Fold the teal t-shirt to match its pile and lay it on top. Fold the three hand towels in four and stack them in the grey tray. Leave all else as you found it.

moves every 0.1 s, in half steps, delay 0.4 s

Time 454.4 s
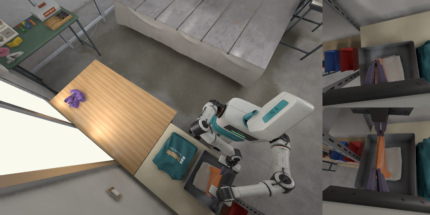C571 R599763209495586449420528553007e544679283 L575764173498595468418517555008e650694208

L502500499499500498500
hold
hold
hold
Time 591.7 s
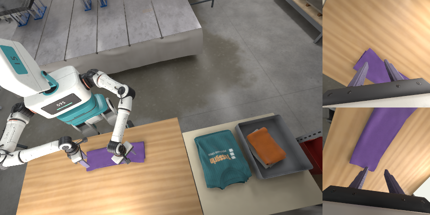C562 R342759289498597475548479415062e274677281 L418759293504600496437499423062e430676368

R547512526492568473500 L458512502504528500500
R552514526493568471500 L453518502504526502500
R552518531491568470500 L449522502504526502500
R551518535491566470500 L443522503504528502500
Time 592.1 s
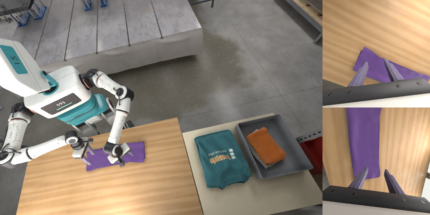C562 R351760294500595469488469406062e285680283 L411760293502600499421501439062e427675365

R549522539492566468500 L439524503504528502500
R550524541492566466500 L437528502503526504500
R552526547493564464500 L435530503503526504500
R552526547493560464500 L435528503503526504500
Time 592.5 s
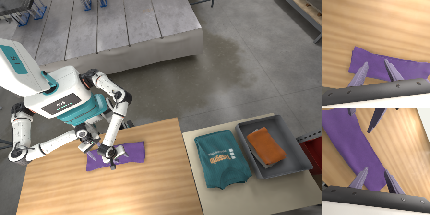C562 R360763300502593463442471424062e294684287 L402764294501600501411502455062e425677362

R541522538494550469500 L444522501503522504500
R527516529496536477500 L461516501504516502500
R515508515500518488500 L481508501
hold
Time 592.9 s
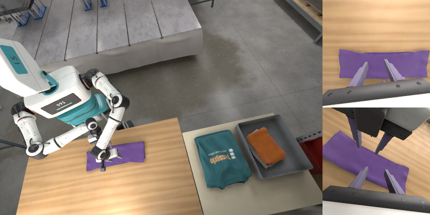C562 R373769311506589455406490468062e310694298 L386771294500600504403501477062e419681355

R502500501500500500500 L500500500
hold
hold
R498514499 L501514498
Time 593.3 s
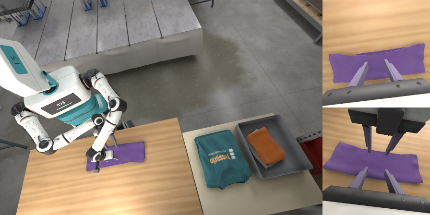C562 R377772315507588453401500485062e314697302 L380773295499600506401500484062e417683353

R501530498 L503530499
R501536498 L502536501
R503534499 L503534499
R502534501 L501534498
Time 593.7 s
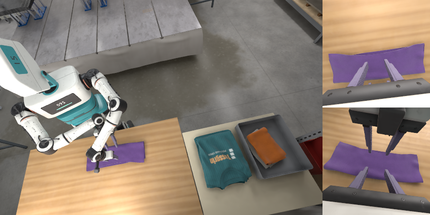C562 R377773315507588452401500484062e314698302 L380774294499600505401500484062e417683353

R503530499 L502532501
R500518500 L502518501
L500506500
R500500500
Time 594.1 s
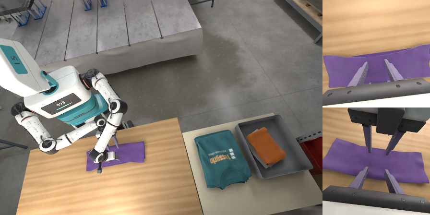C562 R377780315507588452401499484062e314701303 L381781294499600506401500483062e416687352

hold
hold
R500502500 L500502500
R500504500 L499504502
R501506498 L499506502
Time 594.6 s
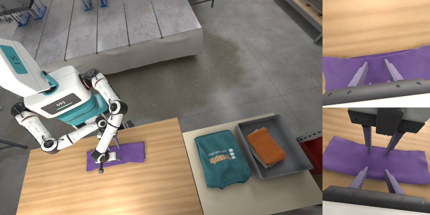C562 R377783315507588452401500484062e314703304 L381784294499600505401500483062e416689352

R501506498 L499506502
R501506498 L499506502
R501506498500500500490 L499506502500500500490
R500506500500500500490 L501508503500500500490
R500506500500500500490 L501506503500500500490
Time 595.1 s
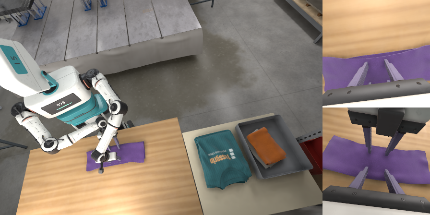C562 R378784315507588452401500484062e314704304 L381785295499600505401500484062e416690352

L501506503
R498506499
L501508503
R499506497500500500492 L501508503500500500492
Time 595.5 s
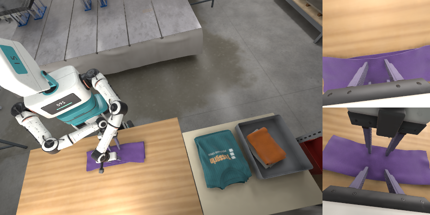C562 R378785314507588452401500484052e314704304 L381786295499600505401500483062e416690352

hold
R499508497
L502508501502500501500
R499508497500500500490 L502508501502500501490
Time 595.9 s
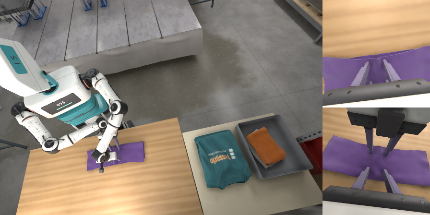C562 R378785314508588452401500484044e314705304 L381786295499600505401500484044e416690352

L502508501502500501490
hold
hold
R498508499501500503491 L499508502500500500492
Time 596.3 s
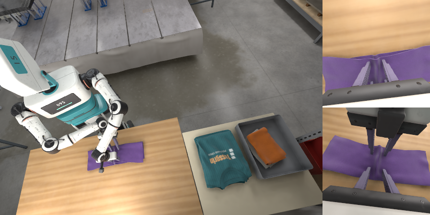C562 R378785314508587452401500484036e314705304 L381786295499600505401500484035e416690352

hold
R496510498502500501490 L502510501502500501490
hold
R498510499502500501491 L502508501500500500491
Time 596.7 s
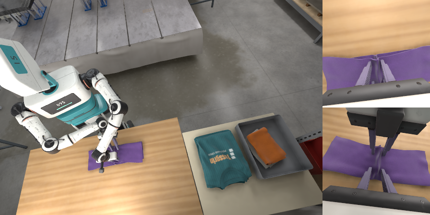C562 R378785314508587452401501484027e314705304 L381786295499600505401500484027e416690352

R497510501501500503491 L502508501500500500491
R497510501501500503494 L502510501502500501493
R497510501502500501494 L500510500502500501493
R498510499502500501495 L500510500500500500493
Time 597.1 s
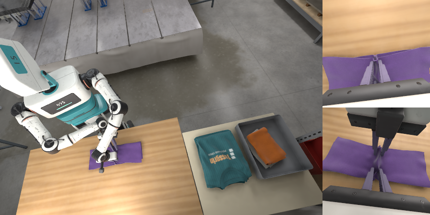C562 R378785314508587452401501484013e314705304 L381786295499600505401500484014e416690352

R500510500502500501495
L502510501500500500494
R500508500 L502508501502500501494
L502508501502500501494
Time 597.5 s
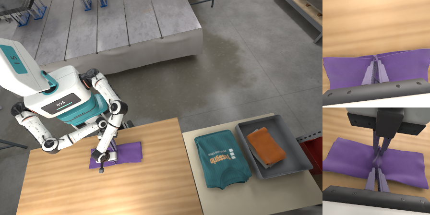C562 R378785314508587452401501484008e314704304 L381786295499600505401500484012e416690352

L500510500
hold
hold
hold
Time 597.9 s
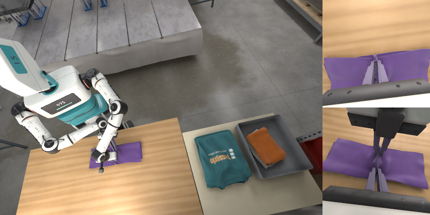C562 R378785314508587452401500484008e314704304 L381786295499600505401500484011e416690352

hold
R497494501 L500494500
R499478502504500502500 L501478498
R500458500 L504458497
R499440502 L501442498499500502500
R499432502 L501432498
R500432500 L501432498
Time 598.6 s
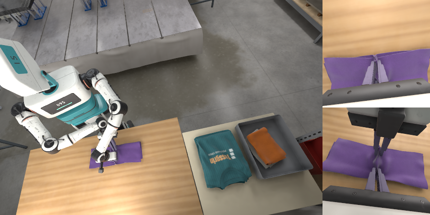C562 R378783314508587452401500484007e314703303 L381784295499600505401500484010e416689352

R500434500 L501432498
R500434500 L501432498
R500434500 L501432498
R500434500 L503434499
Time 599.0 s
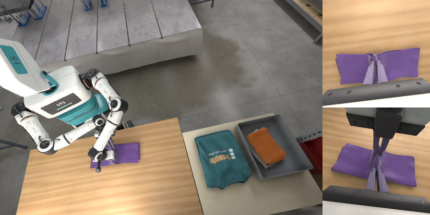C562 R378772314508588453401500484007e314698302 L381774295498600505401499484009e418684354

R500434500e498444499 L501432498e502482505
R500434500500498500500e497432501 L501432498500498500500e495464504
R499434497500496500500e494426503 L503434499500496500500
R497434496502494501500e488436500 L502434496500494500500
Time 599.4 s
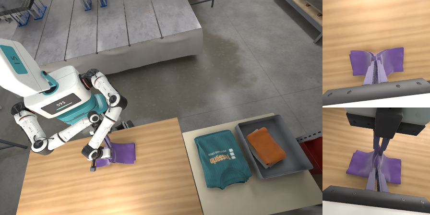C562 R378755314508588453401500484007e313689300 L381757295498600505401499484009e419675356

R497434496502494501500 L502434496500492500500
R496436495500492500500e486452501 L502434496500492500500
R497448496500492500500e485450503 L501448498501494498500
R499462497e489466503 L502464496501494498500
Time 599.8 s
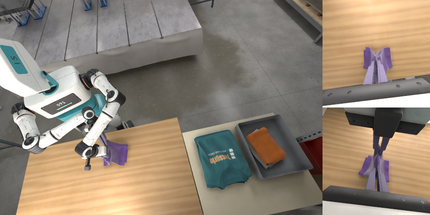C562 R378742314508588453402500482007e312677300 L381744295498600505402499483009e418669357

R499482497500498500500e495484502 L501482498
hold
R500500500
hold
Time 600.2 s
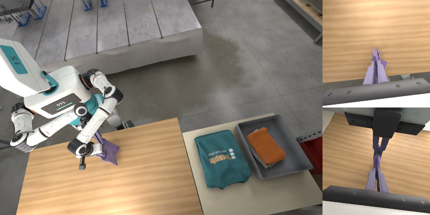C562 R377728313511588454403500477007e308664300 L382729294498600505403500477009e416662358

hold
hold
hold
L501502498
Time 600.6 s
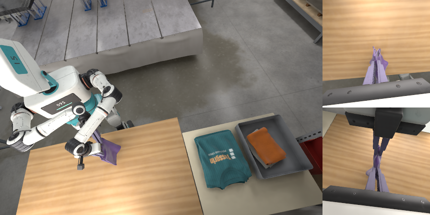C562 R377727313511588454403500476007e308663300 L382728294498600505403500476009e416662358

hold
hold
hold
hold
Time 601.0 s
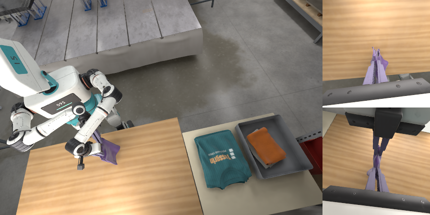C562 R377727313511588454403500477007e308663300 L382728294498600505403500476009e416662358

hold
hold
hold
hold
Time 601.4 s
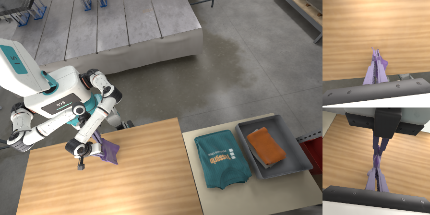C562 R377727313511588454403500477007e308663300 L382728294498600505403500476009e416662358

hold
hold
hold
hold
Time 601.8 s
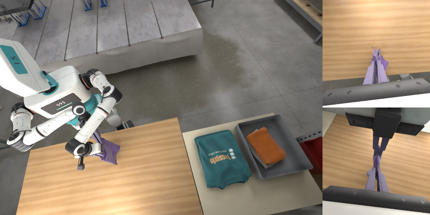C562 R377727313511588454403500477007e308663300 L382728294498600505403500476009e416662358

hold
hold
hold
hold
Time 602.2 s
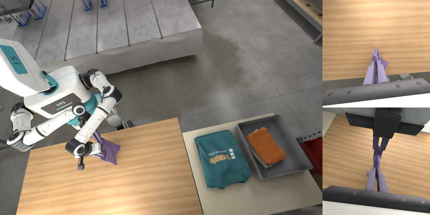C562 R377727313511588454403500477007e308663300 L382728294498600505403500476009e416662358

hold
hold
hold
hold
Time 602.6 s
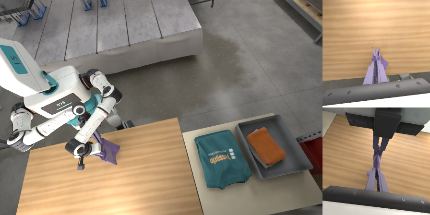C562 R377727313511588454403500477007e308663300 L382728294498600505403500476009e416662358

hold
hold
hold
hold
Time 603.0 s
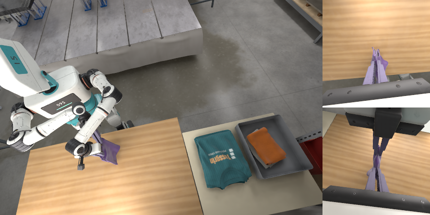C562 R377727313511588454403500477007e308663300 L382728294498600505403500476009e416662358

hold
hold
hold
hold
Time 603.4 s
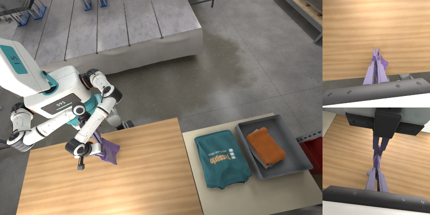C562 R377727313511588454403500477007e308663300 L382728294498600505403500476009e416662358

hold
hold
hold
hold
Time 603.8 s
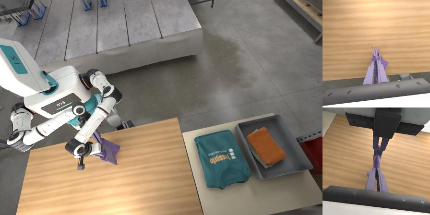C562 R377727313511588454403500477007e308663300 L382728294498600505403500476009e416662358

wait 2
R496496500500492500500 L502494501500492500500
R492492498500482500500 L502490501500484500500
R489486494500474500500 L504486500500474500500
R486482492500470500500 L506484501498468499500
R485482494500468500500 L506482501498466499500
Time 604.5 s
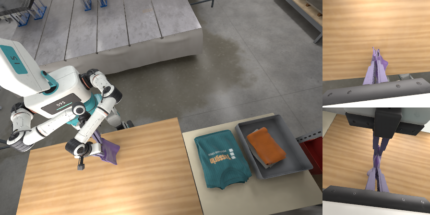C562 R377726313512588454403500474007e307663300 L382728294498600505403500474009e416662358

R485484494500466500500 L504480502500466500500
R486484492500466500500 L505482503502466501500
R487484491500466500500 L506484501501466498500
R487484491499466502500 L504484502501466498500
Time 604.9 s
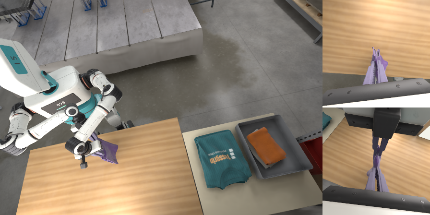C562 R374723311521588457410500457007e302662296 L383725294497600504410499457009e417660359

R487484491501466503500 L502484501500466500500
R489486491502466501500 L504484502500466500500
R489486491500466500500 L503484504500466500500
R487486491500466500500 L502486505500466500500
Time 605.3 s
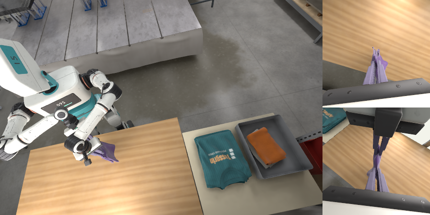C562 R371719309532587464426500433007e289662289 L384721295497600504426500433009e417657361

R487486491502466501500 L501486507500466500500
R488488489502466501500 L500486509500466500500
R489488487500466500500 L500486509500466500500
R489486487500466500500 L499488511500466500500
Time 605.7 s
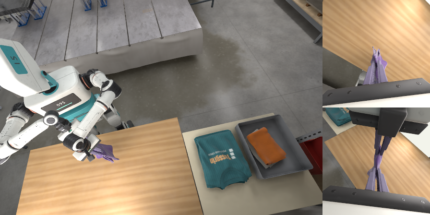C562 R369716307540587472442500418007e281664285 L384718296495600503442500418009e417656362

R491488488500466500500 L499488511500466500500
R492488489500466500500 L500488512500466500500e500480516
R492490489499466502500 L499490513501466498500
R494490490499466502500 L498490512500466500500
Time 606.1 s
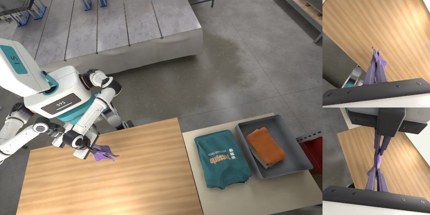C562 R366714305545587483465500406007e271668282 L384715297495600502465500406009e418653365

R496490491500464500500 L498490512500466500500
R496492491500464500500 L498490512500466500500
R496492491500466500500 L496490511500466500500
R498492492500466500500 L493492512500466500500
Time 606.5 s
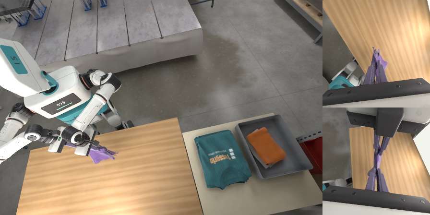C562 R364711302548588495489500401007e264672281 L384712300495600500490500401009e418649368

R498492492500466500500 L493492512500466500500
R498494492499466502500 L492492514502466501500
R499494493500466500500 L492494514502466501500
R499494493500466500500 L491494513500466500500
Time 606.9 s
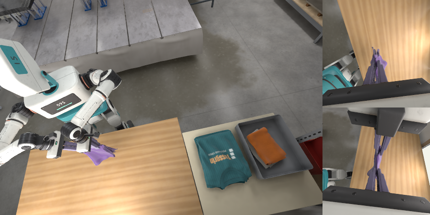C562 R364709300548587509519500402007e262676280 L383710303495600498518499402009e419646372

R498494492498466499500 L490494515500466500500
R498494495498472499500 L491496513500472500500
R499498497500480500500 L495496509500480500500
R501500498 L497498505
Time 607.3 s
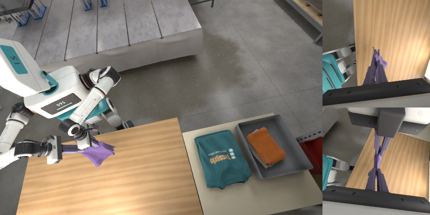C562 R363707298544587521543501410007e265678280 L381709306495600497542500409009e419643375

L499500502500496500500
hold
hold
hold
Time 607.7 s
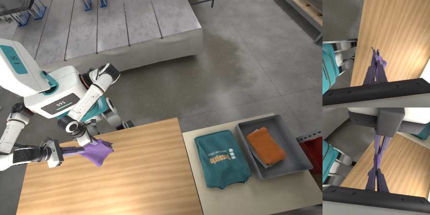C562 R363707297540587527556500417007e267679280 L380708308495600497555500417009e418641376

R498500499499498502500
hold
R500500500
hold
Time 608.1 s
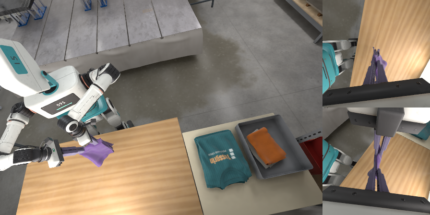C562 R363707297540587527556500417007e267679280 L379708308495600496556500417009e419641377

hold
hold
hold
hold
B496500500
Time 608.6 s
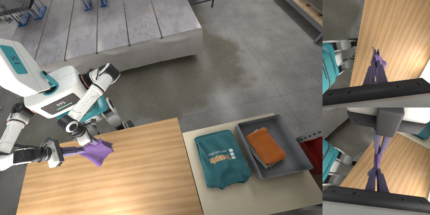C562 R363707297540588527556500417007e268678280 L379708308495600496556500417009e419641377

B484500500
B468500500
B455500500
B449500501
B450500501
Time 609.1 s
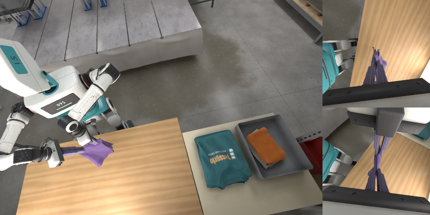C562 R362707299540588528556501417007e267678282 L379708310495600497556500417009e417642379

B457500500
B471500500
B488500500
B499500504
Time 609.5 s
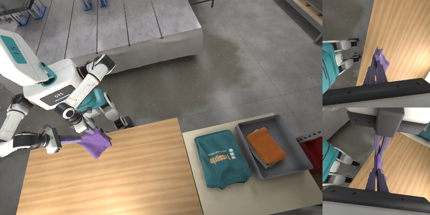C562 R352707319540588527556500417007e257678301 L369708329496600496556499417009e408641398

B502500510
B501500518
B500500527
R501498503 B500500535
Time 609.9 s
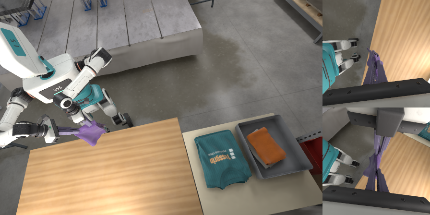C562 R349707326540588527556500417007e254678308 L365708337496600496556499417009e404641405

L503500499 B500500542
B500500548
L501500503 B499500554
B499500560
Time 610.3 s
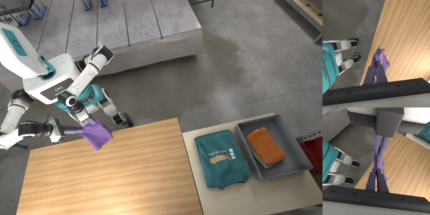C562 R357707330537588530563500422007e263678305 L372708342496600496562500422009e405641413

B500500566
R502500501 L502498501 B500500570
L502500501503498499500 B500500574
R499500502 B500500577
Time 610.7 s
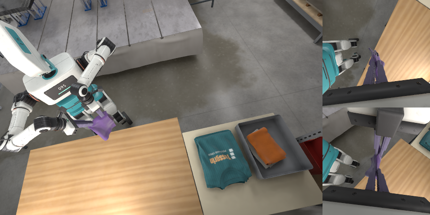C562 R369707340533588535573500432007e277678302 L383708354496600496573500431009e406642427

B500500579
B500500581
B500500582
B500500582
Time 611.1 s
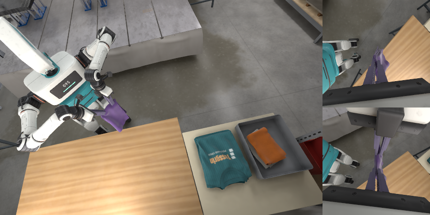C562 R386707359524588542586500449007e304678302 L396708375497600496586500449009e402641450

B500500580
B500500579
B500500577
B500500573
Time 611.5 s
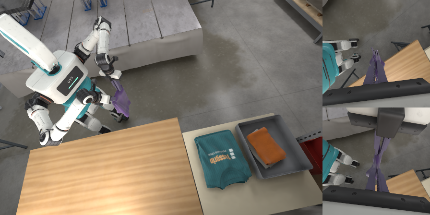C562 R399707384513588546596501472006e333678308 L405708402498600495596500472009e392641476

B500500569
B500500565
B500500560
B500500553
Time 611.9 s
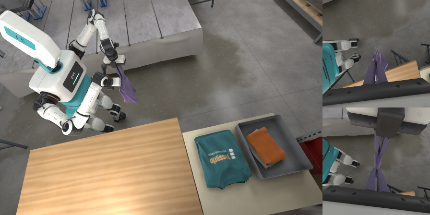C562 R406707410501588548600501496006e360678321 L406708430500600495600500496009e377641499

B500500547
R499500497 B500500540
L501498498 B500500533
R501500498 B500500526
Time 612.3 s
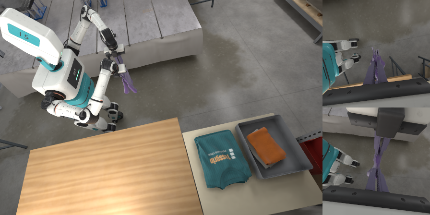C562 R406707434491588547598500517006e383678340 L402708454501600495598500517009e356641517

B500500518
R502500496 L501500498500500500500 B500500509
R499500497 B501500503
B503500500
